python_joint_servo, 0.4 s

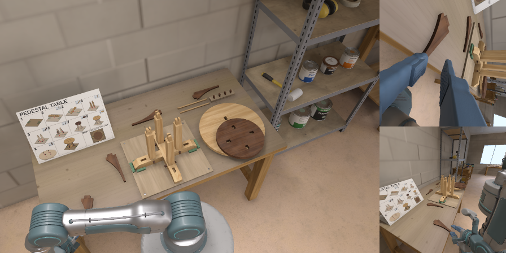R joints -73 75 93 121 -63 105, 341 357 817, 63 -57 -53, 5 -66 75, 26. Torso joints 314. Base. Camera -342 190 2247, 55 -29 -79, -44 -90 2
arm.servo_j([-1.269, 1.303, 1.628, 2.109, -1.105, 1.832])
arm.gripper.move(0.026)
torso.move(0.314)
base.move(0.000, 0.000, 0.000)

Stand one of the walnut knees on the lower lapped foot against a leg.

arm.servo_j([-1.422, 1.547, 1.415, 2.030, -1.410, 1.625])
